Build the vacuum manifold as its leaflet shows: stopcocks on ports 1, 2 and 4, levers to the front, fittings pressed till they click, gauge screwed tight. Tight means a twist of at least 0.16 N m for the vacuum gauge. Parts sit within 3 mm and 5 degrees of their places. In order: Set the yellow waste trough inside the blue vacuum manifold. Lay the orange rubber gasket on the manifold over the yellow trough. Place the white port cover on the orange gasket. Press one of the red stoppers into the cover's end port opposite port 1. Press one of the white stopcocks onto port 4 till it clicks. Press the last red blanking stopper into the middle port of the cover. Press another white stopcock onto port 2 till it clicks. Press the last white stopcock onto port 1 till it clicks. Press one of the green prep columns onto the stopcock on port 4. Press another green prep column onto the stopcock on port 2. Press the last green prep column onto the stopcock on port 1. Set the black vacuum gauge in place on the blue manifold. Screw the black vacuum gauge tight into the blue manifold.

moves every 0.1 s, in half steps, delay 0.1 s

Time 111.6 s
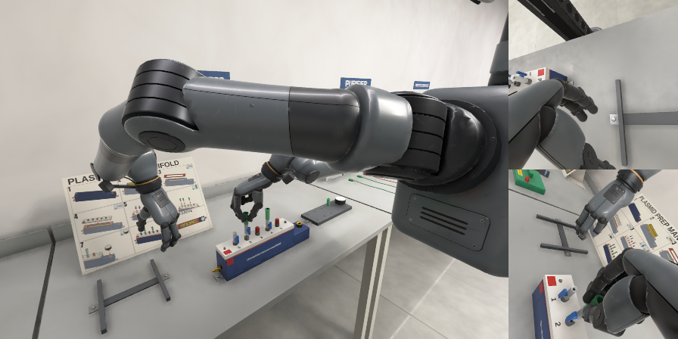C518 R493585394491600499401491510003t517538622i524555623m506559623r486543556e605550428 L429593384462590522416456531072t517498624i528409625m506409625r487459567e475506321

R500510500 L500500500
R500512500
R500510500
R502506500
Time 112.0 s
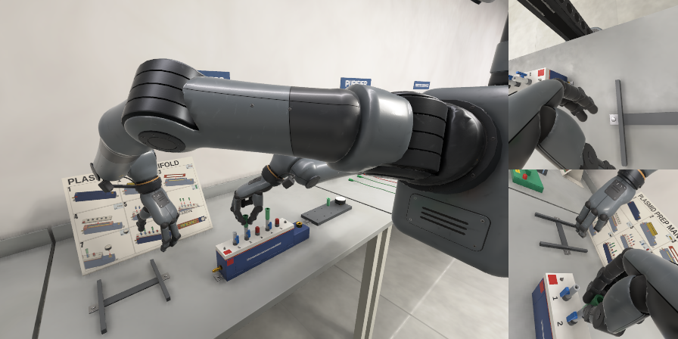C518 R493587394491600499401491510003t517538622i524555623m506559623r486543556e605551428 L429593384462590522416456531072t517498624i528409625m506409625r487459567e475506321

R502506500
hold
hold
R500508500
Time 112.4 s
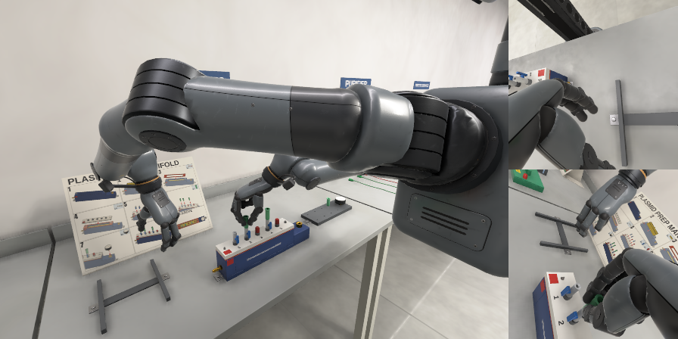C518 R493588394490600499401490510003t517538622i524555623m506559623r486543556e605551428 L429593384461590522416456531072t517498624i528409625m506409625r487459567e475506321

R502512500
R502516502
R502518502
R502518502
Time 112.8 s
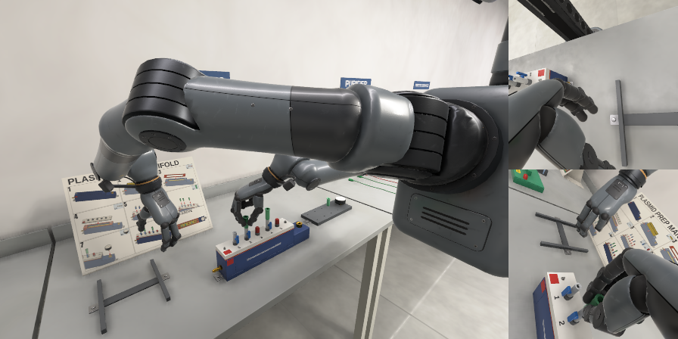C518 R493588394490599499401490510002t517538622i524555623m506559623r486543556e605552427 L430593384461590522416456531072t517498624i528409625m506409625r487459567e475506321

hold
hold
hold
R500510500t501511496i500496499m500492497
R500504500t500504499i500499500m500497499
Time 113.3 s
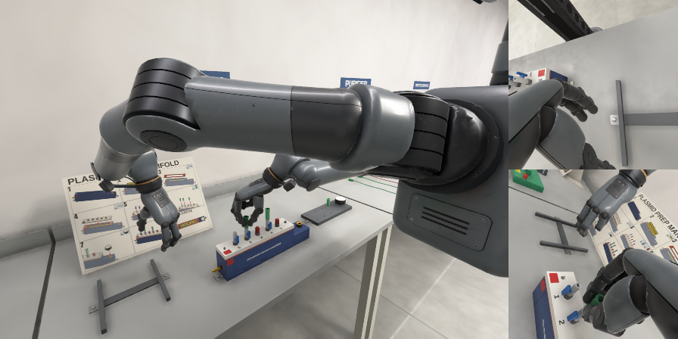C518 R493588394490599499401490510002t517539622i524555623m506560623r486543556e605552427 L430593384461590522416456531072t517498624i528409625m506409625r487459567e475506321

R500504500t500499500i500501500m500501500
R500504500t500499500
R500502500t500498500i500502500m500502500
R500494500t500498500i500503500m500502500
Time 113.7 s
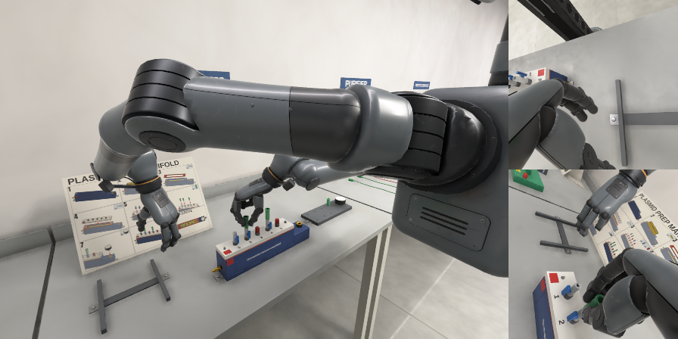C518 R493588394490600499401491510006t516536623i524556623m506561623r486543556e605552427 L429593384461590522416456531072t517498624i528409625m506409625r487459567e475506321

R500474500t500494500i501507500m500505500r500499502e497482508
R502450502t500493501i501509501m500506501r500499505
R507436507i501506501r500499505
R514430512501500504500i500503501m500501501r500499505
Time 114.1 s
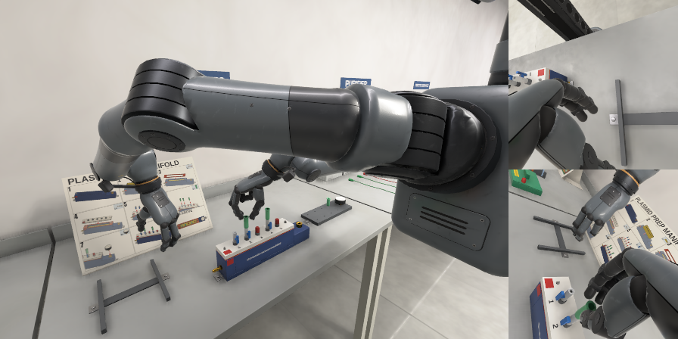C518 R493579395490600499401490510020t516530623i525565624m506568624r487542560e604547430 L429593384462590522416456531072t517498624i528409625m506409625r487459567e475506321

R532438529504500513500t500498500m500498500r500499505
R549450546506500523500i500501500m500498500r500499504
R572466568513500530500r500499503 L502498502
R588480583517500535500
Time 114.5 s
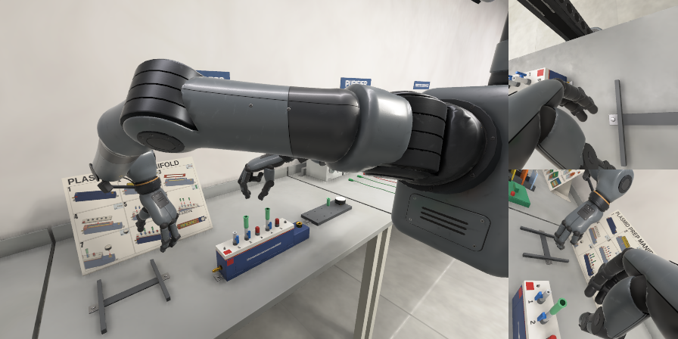C518 R503568405475597505404474509022t516528623i525566624m506566624r487541565e619549437 L429593384462590522415456531072t517498624i528409625m506409625r487459567e475506321

R596494588518500529500r500500501e646526523
R597504590519502521500r500500501e644508514
R595514592517502509500
R591520591512500498500 L498500498
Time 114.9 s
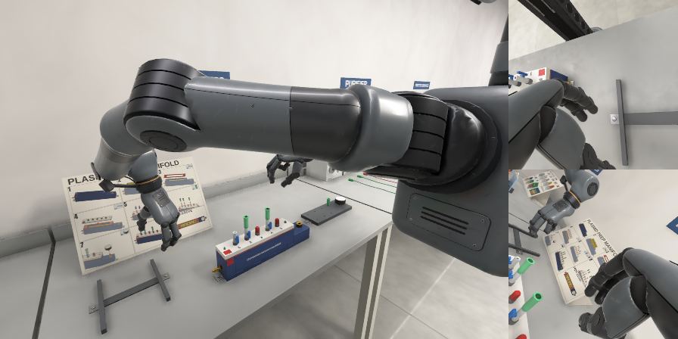C518 R523567424460590518409458505022t516528623i525566624m506566624r487540567e650551440 L429593384462590522416456531072t517498624i528409625m506409625r487459567e475506321

R589524591511500494500
R591530593509502491500
R589532591509502491500
R587536589508502489500
